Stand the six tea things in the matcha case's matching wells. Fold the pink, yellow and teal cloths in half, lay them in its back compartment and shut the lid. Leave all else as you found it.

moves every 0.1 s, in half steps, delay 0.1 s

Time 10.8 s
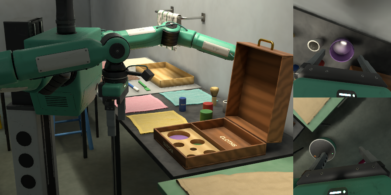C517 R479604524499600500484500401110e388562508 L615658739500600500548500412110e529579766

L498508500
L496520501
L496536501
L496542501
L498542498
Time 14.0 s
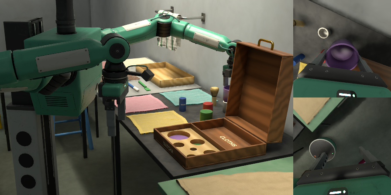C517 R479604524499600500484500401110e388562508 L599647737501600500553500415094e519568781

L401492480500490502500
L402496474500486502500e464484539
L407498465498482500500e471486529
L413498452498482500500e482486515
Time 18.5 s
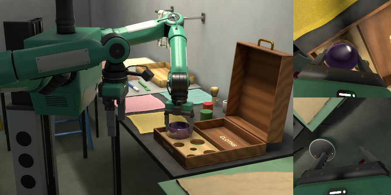C517 R479604524499600500484500401110e388562508 L535670674500600500593499463094e532567754

L498498502
hold
hold
hold
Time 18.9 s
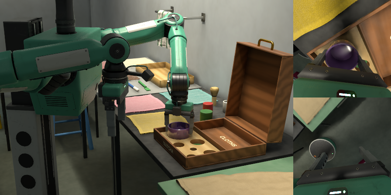C517 R479604524499600500484500401110e388562508 L535670674501600500593499463094e532567754

hold
hold
L498498502500500500516
hold
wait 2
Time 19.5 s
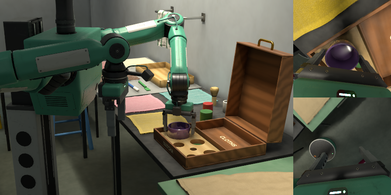C517 R479604524499600500484500401110e388562508 L535669674500600500593499463110e532567754

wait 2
L498476500
L498450502
L501422506500502500500
L506410513500506500496
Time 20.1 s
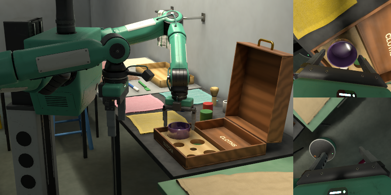C517 R479604523499600500484500401110e388562508 L535660674500600500593500463110e531563757

L521420537500510500500e470460550
L535444563500512500496e464476565
L544470582500516500495e463496571
L550486589500520500496e463508571
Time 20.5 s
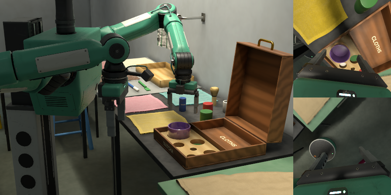C517 R479604524499600500484500401110e388562508 L542648685501600499589499455101e523557770

L552494591500522500496e464512565
L554494588500522500496
L551492587502522500495
L550492591502522500500
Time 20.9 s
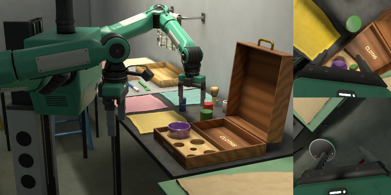C517 R479604524499600500484500401110e388562508 L553646704500600500580500441092e515560784

L552492591500522498496
L552494589500522498500e470512538
L552494589502522500495e474506529
L552494589502522500500e480512524
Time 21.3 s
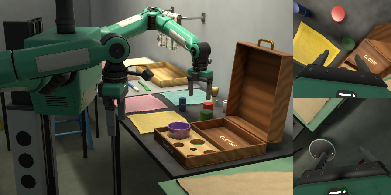C517 R479604524499600500484500401110e388562508 L564645723500600500570500428083e508563793

L555496586500520500496e485514519
L561500583500518498500e492512512
L568502578502518498500e504512499
L571506569502518500496e516510487
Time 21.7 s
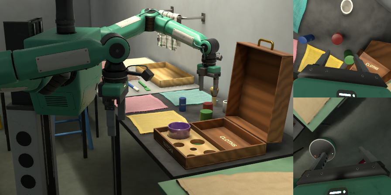C517 R479604524499600500484500401110e388562508 L577645741500600500559500419079e506566796

L574510566500516500500
L576512566500516498495
L576516566502514498500
L572520563502512498500
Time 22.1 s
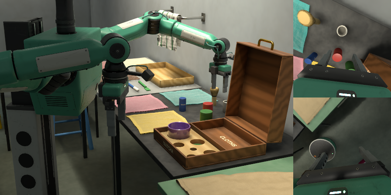C517 R479604524499600500484500401110e388562508 L594648755499600500549500413070e511570791

L555536547500510498500
L536554530500508498500
L516554513
L503538504
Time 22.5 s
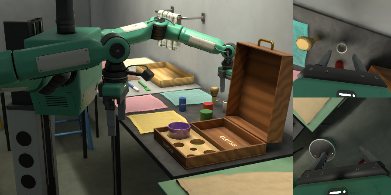C517 R479604524499600500484500401110e388562508 L602658762499600499544500410070e516576787

L498518498
hold
hold
hold
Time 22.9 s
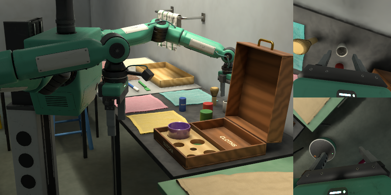C517 R479604524499600500484500401110e388562508 L602661762500600500544500410070e516577787

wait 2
L498506502500502500500
L498516502500502500497e509504490
L498526500
L498530500
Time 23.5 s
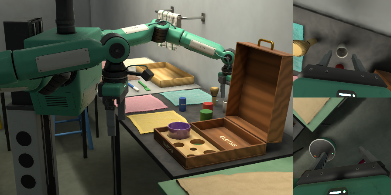C517 R479604524499600500484500401110e388562508 L602664762500600500543500410067e517578786

L498532502502500500500
L498528502
L498522502
L498514502500500500497
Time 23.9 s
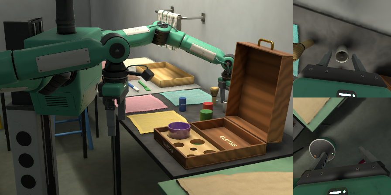C517 R479604524499600500484500401110e388562508 L602670763500600500543500410067e518581785

L498506500500500500497
L498500500
L498498500500500500497
hold
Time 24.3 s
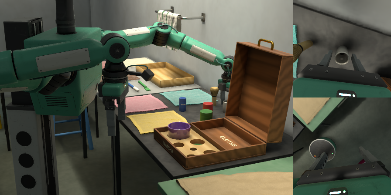C517 R479604524499600500484500401110e388562508 L602671763500600501543501410061e518582784

L498498500500502500497
hold
L498498500500500498497
hold
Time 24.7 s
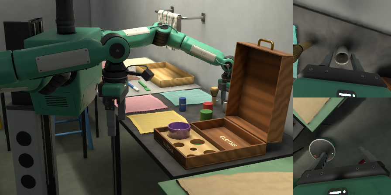C517 R479604524499600500484500401110e388562508 L602671762500600500543500410055e518582785

L498498500500500500497
hold
L498498500500500500497
hold
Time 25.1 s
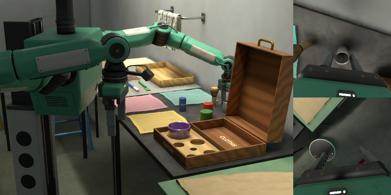C517 R479604524499600500484500401110e388562508 L602671762500600501543501410049e518582785

L498498502500500500497
hold
L498498500500500500497
hold
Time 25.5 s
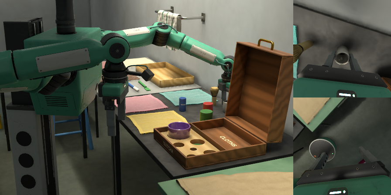C517 R479604524499600500484500401110e388562508 L602671763500600501543501410044e518582784

L498498500500500500497
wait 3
L498474500
L498448500
L496422499498498498500
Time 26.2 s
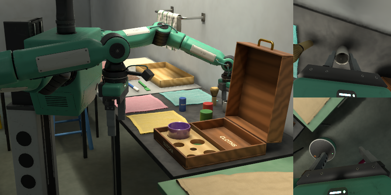C517 R479604524499600500484500401110e388562508 L603668763500600501543501410044e518579785

L489408494e488456512
L473414474
L457430453500498500500
L444456436
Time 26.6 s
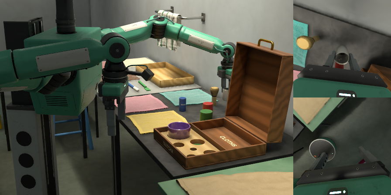C517 R479604524499600500484500401110e388561508 L599651759501600500544499410044e513570790

L439478427500496500500
L434492424
L434492422498498502500
L434492422498498502500e499484496
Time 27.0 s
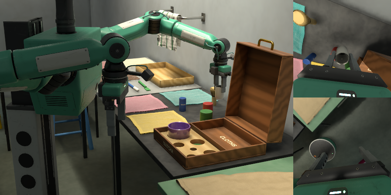C517 R479604524499600500484500401110e388561508 L586647743501600500546500411044e510567792

L434494420500496500500e503482491
L436494420500496500500e508484486
L439496419e517490479
L445498416498498502500e522486472
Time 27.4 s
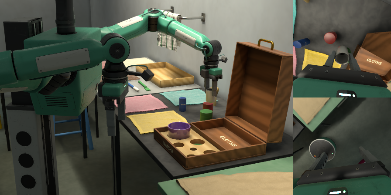C517 R479604524499600500484500401110e388562508 L573645726501600500548500412044e511564790

L449500413498496502500
L450498411500496500500
L450500411500496500500
L452500411
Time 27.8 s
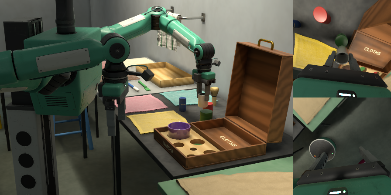C517 R479604524499600500484500401110e388562508 L562646707501600500550500414044e517561782

L452500409498498500500e536486439
L453500413498496500500e535484433
L452498411500496500500e535486431
L452498411500496500500e534492427
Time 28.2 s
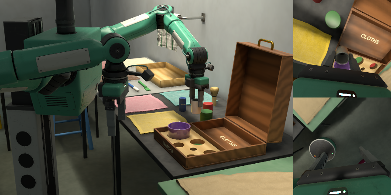C517 R479604524499600500484500401110e388562508 L552646688500600500553500415044e524558768

L452500411e532492424
L453500415498496500500e527494422
L453500413e526496416
L453504413498498500500e524498415
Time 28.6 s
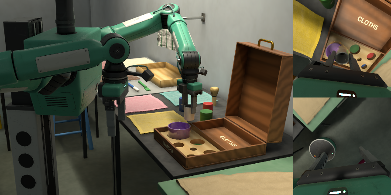C517 R479604523499600500484500401110e388562508 L543646668501600500555500416044e530556751

L455512414500498500500
L464528431500498500500
L473542450498498500500
L483544470498498500500
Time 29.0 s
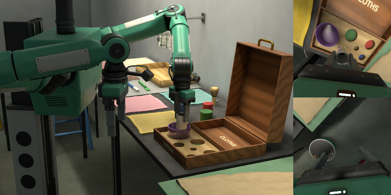C517 R479604523499600500484500401110e388562508 L534651651500600500556500417044e535559735

L489534486
L495518497
hold
hold
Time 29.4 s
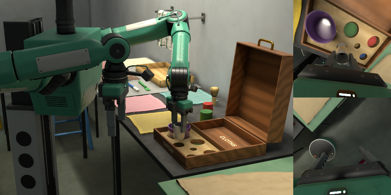C517 R479604524499600500484500401110e388562508 L533657648500600500557500418044e536562732

hold
L498500502
L498506502
L498510502
L499510504
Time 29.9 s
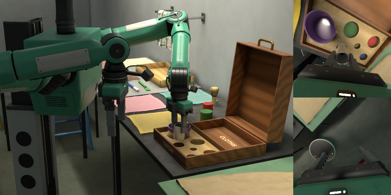C517 R479604524499600500484500401110e388562508 L532658648500600500557500418044e536563732

L499510504
L499510504
L498508502
L498508502
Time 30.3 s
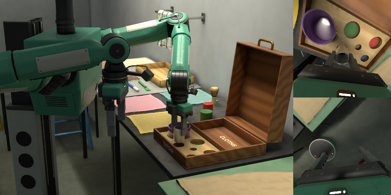C517 R479604524499600500484500401110e388562508 L533661648500600500557500418044e536564732

L498510502
L498510502
L498508502
L498508502
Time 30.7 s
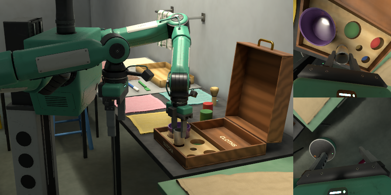C517 R479604524499600500484500401110e388562508 L532663648500600500557500418044e537566731

L498510502e501502494
L500510502
L500510500
L498510502
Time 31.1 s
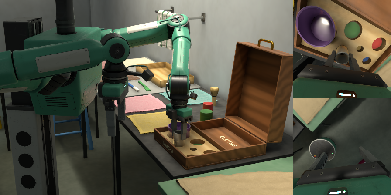C517 R479604524499600500484500401110e388562508 L533666648500600500557500418044e537566730

L498508502
L498508502
L498510502
L498510502
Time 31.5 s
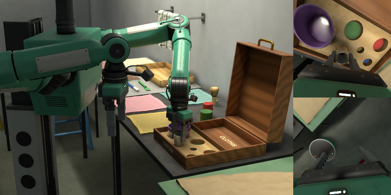C517 R479604524499600500484500401110e388562508 L533668648500600500557500418044e537568730

L498510502
L498510502
L498498502
hold
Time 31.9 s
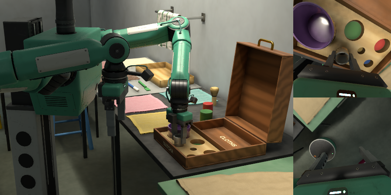C517 R479604524499600500484500401110e388562508 L533669648500600500557500418044e537569729

hold
hold
hold
hold
L498498502500500500511
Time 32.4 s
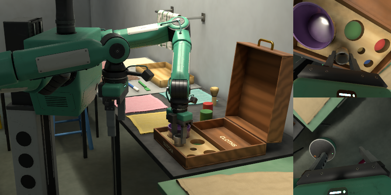C517 R479604524499600500484500401110e388562508 L533669648500600500557500417044e537569730

hold
hold
hold
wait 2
L498476500
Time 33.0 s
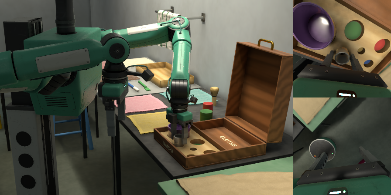C517 R479604524499600500484500401110e388562508 L533669648500600500557500417055e537568730

L498452502
L501426506500502500500
L504418513500504500503
L519432537500508500500
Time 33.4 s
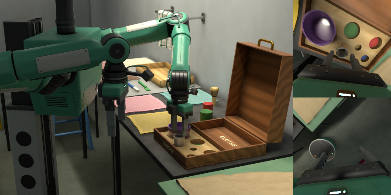C517 R479604524499600500484500401110e388562508 L533656649500600500555500417057e535561734

L533456565500512500503e485480565
L542478580500514500500e483490578
L545490586500516500503e481500580
L545496586500516500500e481506576
